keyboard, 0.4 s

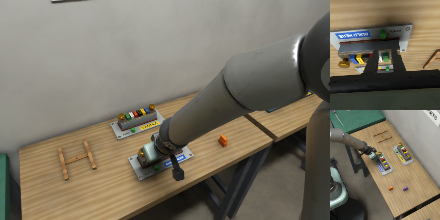R -12 557 439, -22 89 39, -87 0 -49, 26. Camera 632, 2 64 77, 100 -3 0

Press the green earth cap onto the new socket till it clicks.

> a8 r67 w10 z43
